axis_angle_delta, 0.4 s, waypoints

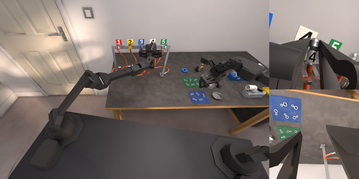R 370 -302 1036, 26 12 -96, -55 83 -4, 40. L 624 8 1127, 97 -13 18, -17 -97 18, 14. Camera -130 13 1504, 65 11 -75, 16 -99 0

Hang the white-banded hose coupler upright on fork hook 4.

right position: 0.0 0.0 0.0; rotation: -0.56 -0.02 0.83 0.1; gripper: 3.9
left position: 0.4 0.1 -0.7; rotation: 0.30 0.90 0.30 0.6; gripper: 4.0
